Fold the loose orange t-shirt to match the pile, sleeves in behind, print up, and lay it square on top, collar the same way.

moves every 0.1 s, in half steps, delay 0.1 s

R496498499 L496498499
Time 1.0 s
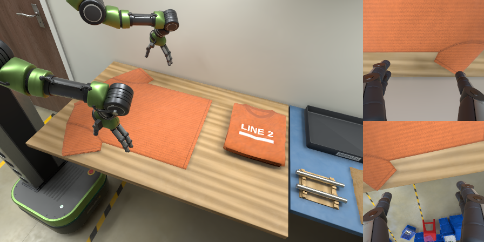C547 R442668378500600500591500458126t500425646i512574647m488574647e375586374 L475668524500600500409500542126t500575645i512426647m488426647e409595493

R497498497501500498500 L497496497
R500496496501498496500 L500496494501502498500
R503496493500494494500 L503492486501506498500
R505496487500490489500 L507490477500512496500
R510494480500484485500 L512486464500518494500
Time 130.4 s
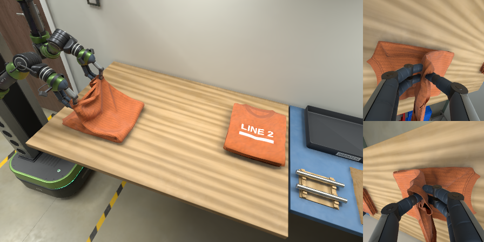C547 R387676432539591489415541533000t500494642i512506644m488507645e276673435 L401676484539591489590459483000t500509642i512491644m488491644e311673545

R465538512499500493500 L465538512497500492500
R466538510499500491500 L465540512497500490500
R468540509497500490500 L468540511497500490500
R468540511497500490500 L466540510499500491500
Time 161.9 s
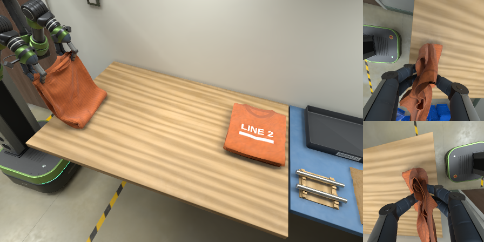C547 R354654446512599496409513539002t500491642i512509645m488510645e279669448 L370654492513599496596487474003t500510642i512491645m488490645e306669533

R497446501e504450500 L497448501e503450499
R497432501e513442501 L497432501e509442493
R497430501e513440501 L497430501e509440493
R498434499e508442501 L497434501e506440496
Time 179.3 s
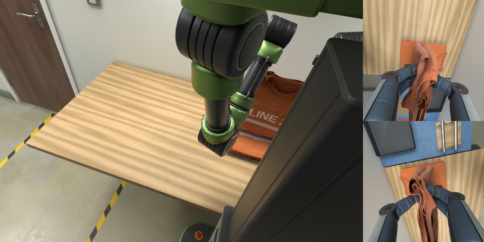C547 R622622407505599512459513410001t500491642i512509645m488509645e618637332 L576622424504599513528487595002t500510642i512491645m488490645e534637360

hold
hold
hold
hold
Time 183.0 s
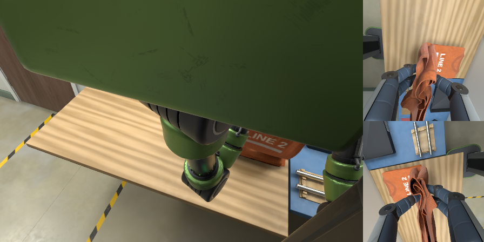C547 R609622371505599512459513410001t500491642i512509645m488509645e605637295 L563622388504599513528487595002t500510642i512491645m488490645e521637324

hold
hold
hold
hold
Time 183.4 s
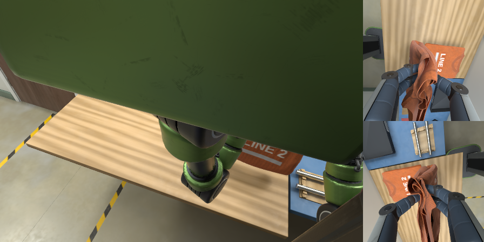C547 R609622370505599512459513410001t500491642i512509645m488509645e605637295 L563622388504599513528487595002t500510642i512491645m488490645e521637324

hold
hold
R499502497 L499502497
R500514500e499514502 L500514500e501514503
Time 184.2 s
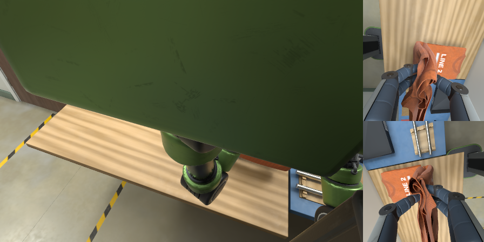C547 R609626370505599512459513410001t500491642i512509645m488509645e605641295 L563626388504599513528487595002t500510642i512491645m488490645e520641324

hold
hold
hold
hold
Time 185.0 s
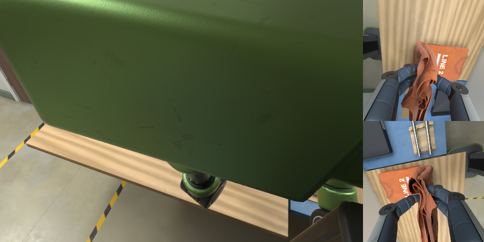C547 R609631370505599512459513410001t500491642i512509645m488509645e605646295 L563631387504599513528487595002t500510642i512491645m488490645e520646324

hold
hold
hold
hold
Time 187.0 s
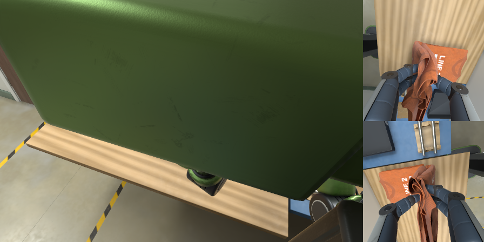C547 R613632381502600507461508408001t500491642i512509645m488509645e606643304 L566632398502600507525492596002t500510642i512491645m488490645e525642332

R512508539493500501500 L511510537493500501500
R512508539493500501500 L511510537493500501500
R513510537495500502500 L511510537493500501500
R515510538495500502500 L513512537495500502500
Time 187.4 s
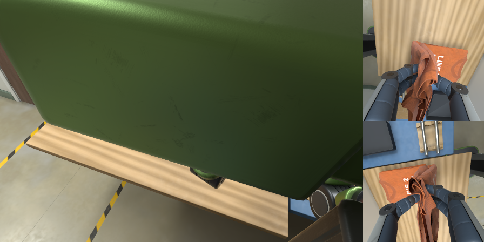C547 R615634388501600503461503408001t500491642i512509645m488509645e607640310 L568634404501600503526496597002t500510642i512491645m488490645e527640336

R515514538495500502500 L513514537495500502500
R515514538492500503500 L513514537493500501500
R513516537492500503500 L513518537493500501500
R512518539492500503500 L513518537493500501500
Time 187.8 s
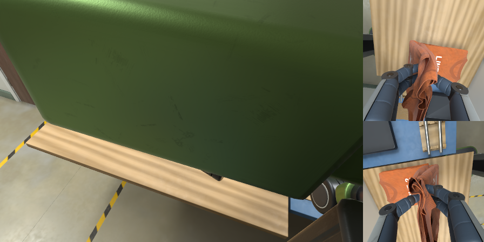C547 R617636394500600499461499408001t500491642i512509645m488509645e609638314 L571636411500600500526500597002t500510642i512491645m488490645e529638341

R512520539493500501500 L513522537492500503500
R513522537493500501500 L513522537492500503500
R513524537493500501500 L511524537492500503500
R515526538494500504500 L511526537493500501500
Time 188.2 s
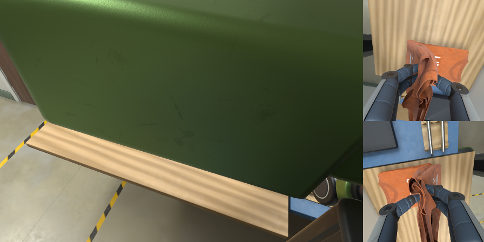C547 R619639401499600495461494408001t500491642i512509645m488509645e610635319 L573640417498600495526505596002t500509642i512491645m488490645e531635345

R514526536494500504500 L512526535493500501500
R513526533494500504500 L511526532493500501500t500485493
R510522530495500502500 L510522528495498502500
R509520525495500502500 L507520525495498502500
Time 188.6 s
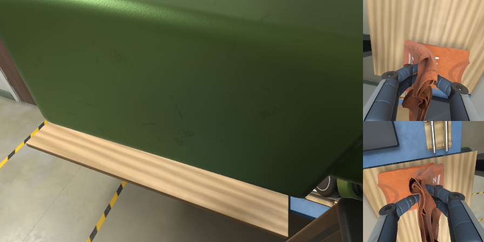C547 R621644407497599490461490408001t500491642i512509645m488509645e611633323 L575644423497599490526510596002t500509642i512491645m488490645e532632349

R507516520496500500500 L507516520
R505512515 L505512515497500501500
R503508510497500501500 L504510510
R502506505 L501506507
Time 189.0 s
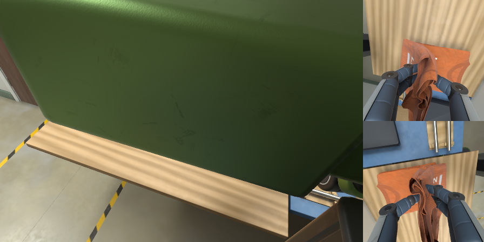C547 R623647411496599487461487409001t500491642i512509645m488510645e612631326 L576648427496599488525513596002t500509642i512491645m488490645e533630352

hold
R502500501 L500500500500500500500
hold
hold
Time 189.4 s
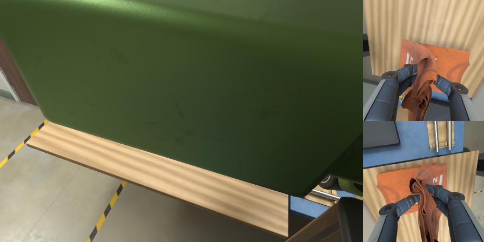C547 R623648412495599487461486409001t500491642i512509645m488510645e612630326 L576649428496599487525513596002t500509642i512491645m488490645e533630352

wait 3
L499496497
R500496496
hold
hold
R499498497
hold
L499498497
hold
R499498497 L498498495
R498498495 B501500500
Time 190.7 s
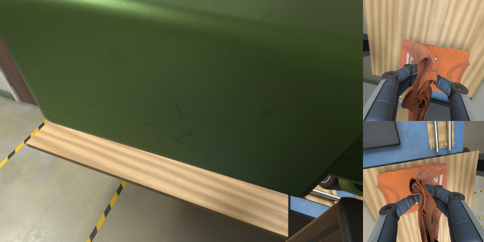C547 R623648412495599487461486409001t500491642i512509645m488510645e612630327 L577648428496599487525513596002t500509642i512491645m488490645e533630352

R497498492 L497498492 B503500500
R496498490 L496498490 B504500500
R496500488 L494500487 B505500500
R494500483 L494500483 B506500500
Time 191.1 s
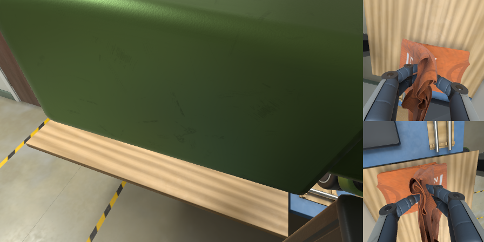C547 R623648412495599487461486409001t500491642i512509645m488510645e613631327 L577648428496599487525513596002t500509642i512491645m488490645e534630353

R494498478 L494498478 B508500500
R491498475 L493498475 B509499500
R491498473 L491498475 B510499500
R490498470 L490498472 B511500500
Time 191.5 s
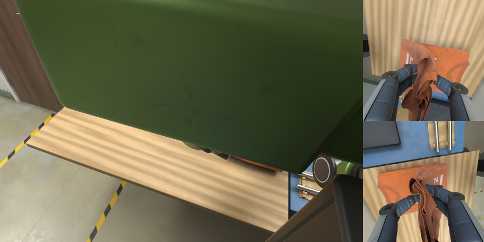C547 R623648412495599487461486409001t500491642i512509645m488510645e613632328 L577648428496599487525513596002t500509642i512491645m488490645e534632354

R489498468 L489498468 B512500500
R485498466 L485498466 B513500500
R486498464 L486498464 B514500500
R485500462 L485500462 B514500500
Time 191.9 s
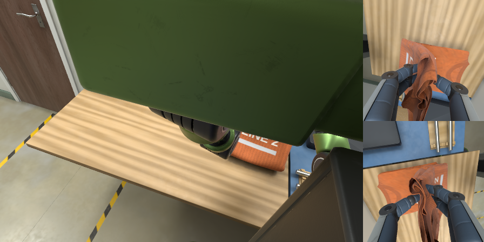C547 R623648413495599487461486409001t500491642i512509645m488510645e614634330 L577648429496599487525513596002t500509642i512491645m488490645e534634356

R486500460 L486500460 B515499500
R487498458 L485498457 B516499500
R485498455 L485498455 B516499500
R485498457 L485498457 B516500500
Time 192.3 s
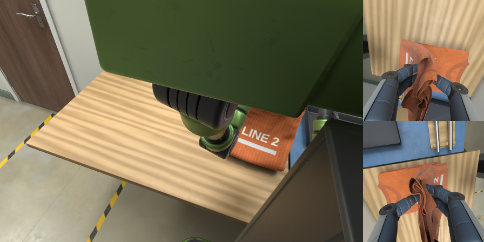C547 R623648413495599487461486409001t500491642i512509645m488510645e616637331 L577648429496599487525513596002t500509642i512491645m488490645e534637358

R483498457 L484498455497500501500 B516500501
R483498457 L483498457 B517500501
R484498455 L484500455 B517499500
R485498455 L483498457500500500500 B516499500
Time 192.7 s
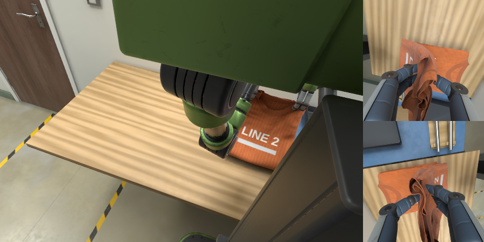C547 R623648413495599487462486409001t500491642i512509645m488510645e617640333 L577648429496599487525514596002t500509642i512491645m488490645e534640360

R485500455 L485498455 B516500500
R485498455 L484498455 B516500500
R483498457 L483498457 B516500500
R484498459 L484498459 B515499500
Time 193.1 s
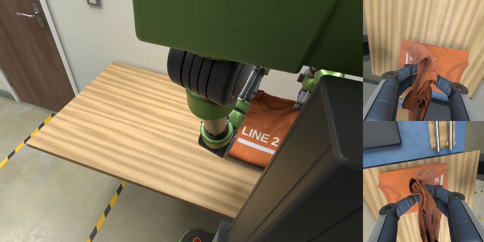C547 R623648413495599487461486409001t500491642i512509645m488510645e618642335 L577648429496599487525514596002t500509642i512491645m488490645e534642362

R486500460 L486498460 B514499500
R488498461 L488498461 B514500500
R490498461 L487498463 B513500500
R488498465 L487500467 B512500500
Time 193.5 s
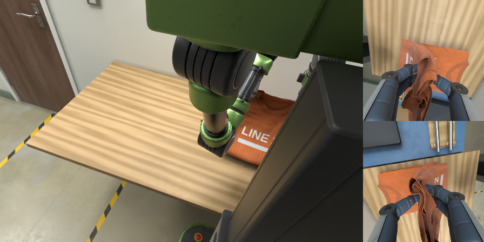C547 R623648413495599487462486409001t500491642i512509645m488510645e620644336 L577648429496599487525514596002t500509642i512491645m488490645e534644364

R487498469 L488500470 B511500500
R488498470 L490498470 B510500500
R491498475 L491498473 B509499500
R492498477 L491498475 B508499500
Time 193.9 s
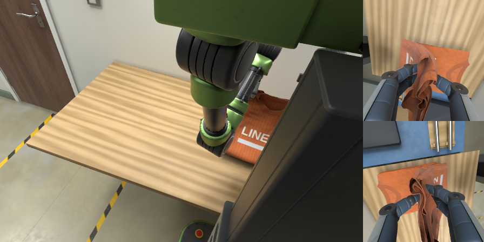C547 R623648413495599487462486409001t500491642i512509645m488510645e621645337 L576648429496599487525514596002t500509642i512491645m488490645e534645366

R493500480 L493498480 B506500500
R494500483 L493498484 B505500500
R493498484 L493498486 B504500500
B503500500
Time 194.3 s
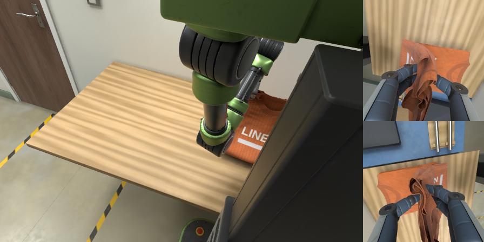C547 R623648412495599487461486409001t500491642i512509645m488509645e622646338 L577648428495599487525514596002t500509642i512491645m488490645e534646366

R499498493 L497500492
hold
hold
hold
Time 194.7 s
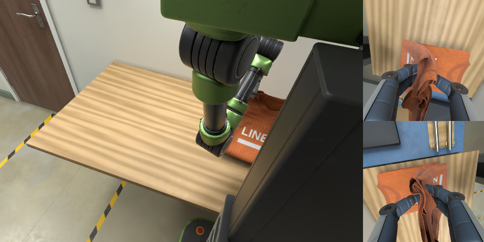C547 R623648412495599487461486409001t500491642i512509645m488510645e622646338 L576648428496599487525514596002t500509642i512491645m488490645e533646366

hold
hold
R500500500 L500500500
R501500503 L501500503
R503500508498500499500 L503500508497500501500
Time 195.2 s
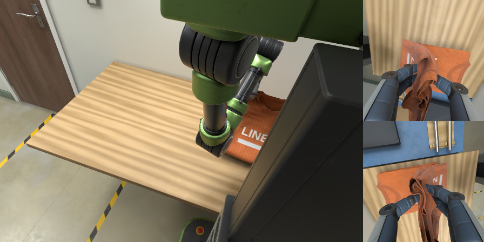C547 R623648412495599487462486409001t500491642i512509645m488509645e622646338 L576649428495599487525514596002t500509642i512491645m488490645e533646366

R506502513497500501500 L506500513
R509504521496500500500 L507504520496500500500
R511506526495500502500 L509506525496500500500
R512510530495500502500 L513510531495500502500
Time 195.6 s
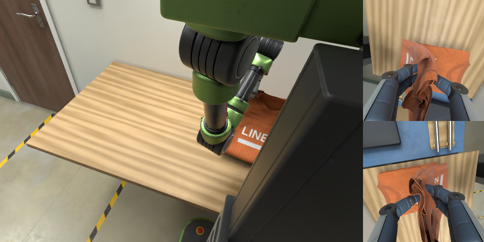C547 R623648414495599485462485409001t500491642i512509645m488510645e622645340 L577649430495599485525516596002t500509642i512491645m488490645e534645368

R515512534493500501500 L515512534492500503500m500515494
R514514536492500503500 L516514536492500503500
R515518538492500503500 L513516537492500503500
R515520538492500503500 L513518537493500501500
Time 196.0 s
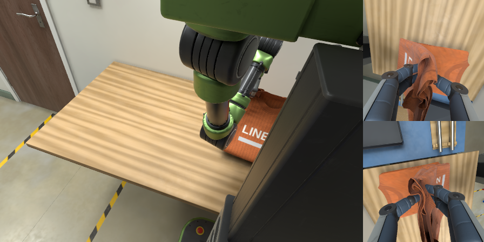C547 R626650419494598481462480410001t500491642i512509645m488510645e623644345 L579651435494598481525520595002t500509642i512491645m488490645e537644373

R514520536492500503500 L513520537493500501500t500484492m500515493
R514520536492500503500 L514520536493500501500
R512524535492500503500 L512522535492500503500
R514526536492500503500 L512524535492500503500
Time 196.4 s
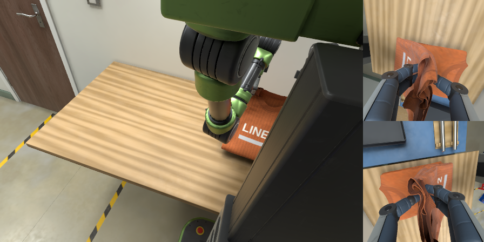C547 R628654426492597476462475411001t500491642i512509645m488510645e624642350 L581654441492597477525524594002t500509642i512491645m488490646e539642377

R513528533492500503500 L513528533490500503500i500514494
R513530533492500503500 L513532533490500503500
R513534533490500503500 L511534532492500503500
R513538533490500503500 L511536532492500503500
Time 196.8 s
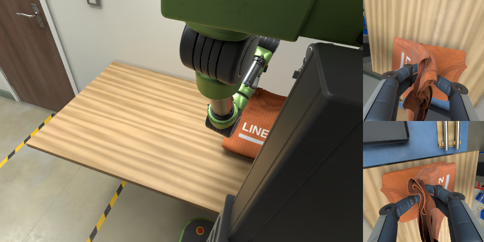C547 R630658431490595472463470412001t500491642i512509645m488510645e625639355 L584659447490595472524530592002t500509642i512490645m488490646e542639382

R511540532490500503500 L511538532492500503500
R510540530493500501500 L510540530492500503500
R509536525495500502500 L509536525493500501500
R507532520495500502500 L507532520493500501500
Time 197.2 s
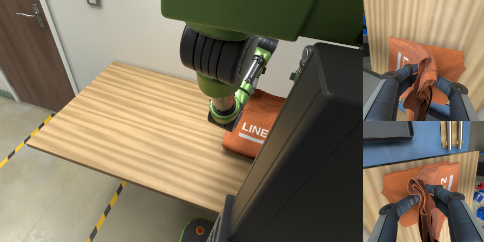C547 R632665437489593466463464414001t500491642i512509645m488510645e626637360 L585665452488594467524535591002t500509642i512490645m488490646e544637386

R507526516 L505524515
R504518512497500501500 L503518510497500501500
R501512507497500501500 L501512507497500501500
R501506503
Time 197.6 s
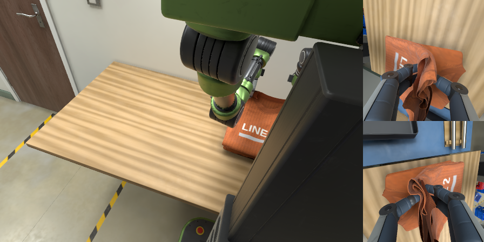C547 R633670440488592464464462415001t500491642i512509645m488510645e627635362 L586670455488592464523538589002t500509642i512490645m488490646e545635389

hold
hold
hold
hold
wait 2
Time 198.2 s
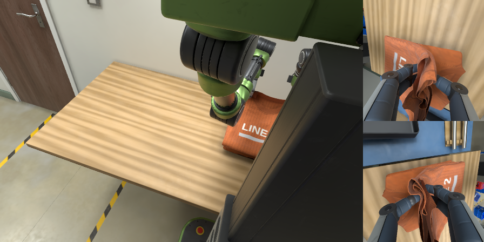C547 R633671441487592463464461415001t500492642i512509645m488510645e627635363 L587671456487592463523539589002t500509642i512490645m488490646e545635390

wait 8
R500500500 L500502500
R501502503 L499504502500498500500
R501508507500498500500 L502508505
R504514510497498501500 L503514508497498501500
R507522516 L506522513495498502500
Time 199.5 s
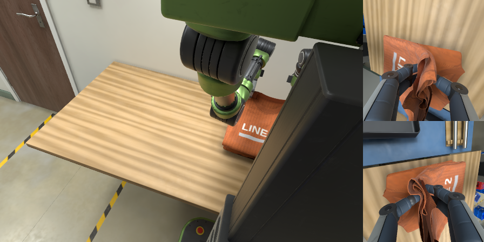C547 R633672442487592463464461415001t500492642i512509645m488510645e627635363 L587672457488592463523539589002t500509642i512490645m488490646e545634390

R508528518495500502500 L506528517495500502500
R509532521493500501500 L507532520493500501500
R509534521493500501500 L507534520493500501500
R510536519493500501500 L508534518493500501500
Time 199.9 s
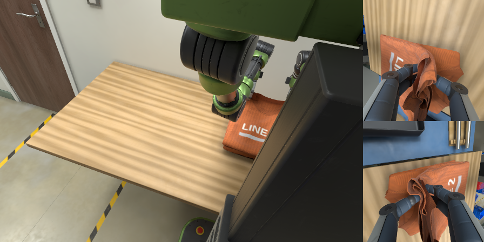C547 R635676445487590459465457417001t500492642i512509645m488510645e628632367 L588677460486590459522543588002t500509642i512490645m488490646e547632393

R508534518495500502500 L509534516495500502500
R507536516495500502500 L507536514495500502500
R506534513495500502500 L506536513
R506536511 L504536510496500500500
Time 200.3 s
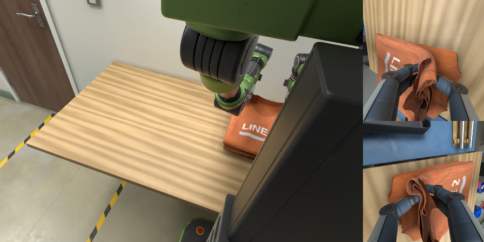C547 R636682448486589456465454418001t500492642i512509645m488510645e629629371 L589682463485588456521546586002t500509642i512490645m488490646e549629397

R506536511497500503500 L503536510496500500500
R504536510497500501500 L503536508496500500500
R505536509497500501500 L503536508497500501500
R503536508497500501500 L503534508497500501500
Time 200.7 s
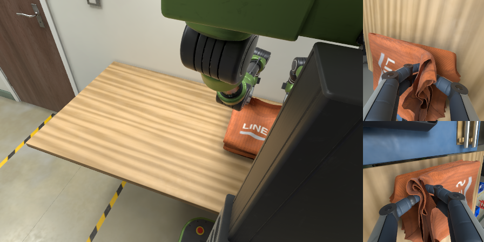C547 R637688450485587454466451420001t500492642i512509645m488510645e630626375 L590689464485587453521549585002t500509642i512490645m488490646e550626400

R504534506497500501500 L502534505497500501500
R503528503497500501500 L501530503497500501500
R502524501 L500524500
R500518500 L500516500
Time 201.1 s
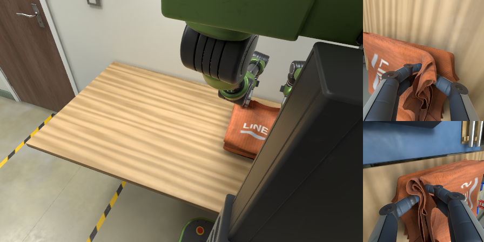C547 R637694451484586452466449421001t500492642i512509645m488510645e631623378 L591694466484586452521551584002t500509642i512490645m488490646e552622404

R500512500 L500510500
hold
hold
hold
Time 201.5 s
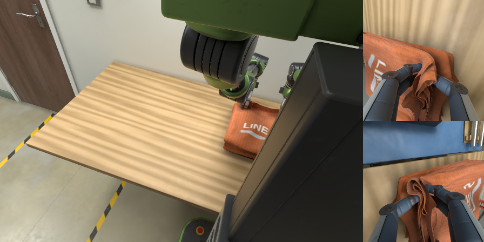C547 R637696451484586452466449421001t500492642i512509645m488510645e631621380 L591696466484586452521551584002t500509642i512490645m488490646e553621405

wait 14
R499494497500502500500 L499496497500498500500
R500490496t500512495i500489495m500488495 L499492497t500487495i500512495m500513495
R498488495t500508498i500493497m500492497 L499490497t500492497i500508496m500509496
Rt500506498i500494497m500493497 Lt500493498i500507497m500508497
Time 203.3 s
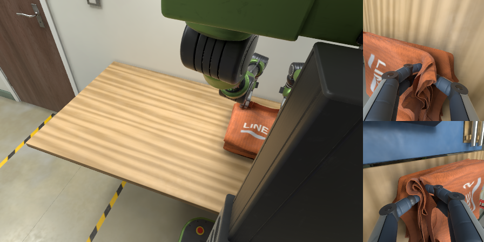C547 R637696451484586452466449421001t500491642i512509645m488510645e631621380 L591696466484586452520551584002t500509642i512490645m488490646e553621405

R498494495503500499500t500503499i500497498m500496498 L500492496502500501500t500496499i500504498m500505498
R497494497t500496501i500503500m500502500 Lt500504501i500497500m500498499
R499494497t500490503i500508502m500507501 L500494496503500499500t500509502i500492501m500493500
R499494497503500499500m500507501 L500494496503500499500t500509502
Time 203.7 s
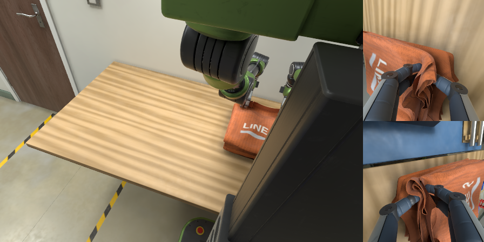C547 R637695451484586452466450421004t500490643i512511645m488511646e630623378 L591695466484586452520550584005t500511643i512489646m488489646e552622404

Rt500489502i500509501m500509501 L499494497503500499500t500510502i500492501m500491501
R499494497503500499500t500495500i500505500m500505500 L499494497503500499500t500506501m500494501
R500494496503500499500t500494500i500507500m500506500 L499494497503500499500t500506500i500494500m500493500
R499494497503500499500t500497500i500504500m500503500 L499494497503500499500m500496500
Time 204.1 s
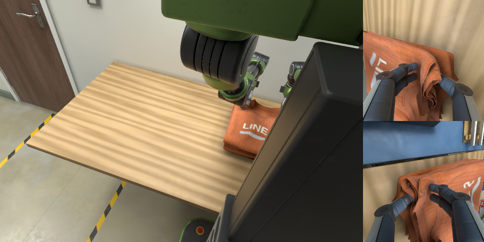C547 R637694451484587453465451420024t500478646i512520647m488520647e630623378 L591694466485587453520549585024t500522646i512480647m488480646e552623403

R499494497503500499500t500494500i500506500m500506500 L499494497503500499500t500506500i500494500m500494500
R499494497503500499500t500497500i500503500m500504500 L501494498503500499500t500504500
R498494499503500499500t500494500i500506500m500507500 L503492499504500500500t500506500i500494500m500494500
R500494500503500499500t500497500i500504500m500504500 L502494501t500504500
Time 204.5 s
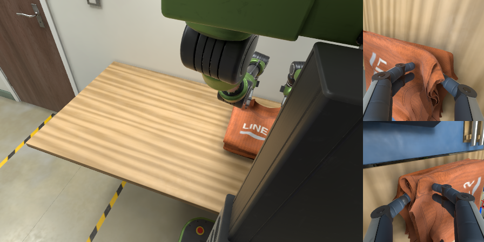C547 R637693451485588455465452419035t500473646i512525647m488525647e630624376 L591694466485588454521548585036t500528645i512474647m488474647e551624402

R501494503504500500500t500495500i500505500m500505500 L501494503503500499500t500504500i500496500m500496500
R502496505t500497500 L502496505503500499500t500502500
R503498508504500500500 L503496508505500498500
R503498510 L504498510
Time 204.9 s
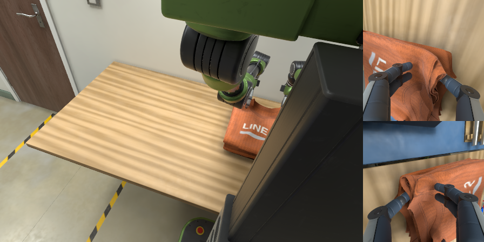C547 R637693452485589456465454418045t500468646i512530647m488531647e630625376 L591693466485588456521546586046t500532645i512470647m488469647e551624402

R504498512505500498500 L504498512505500498500
R506498513 L504498512
R505498515505500498500 L505498515505500498500
R507498516505500498500 L505498515
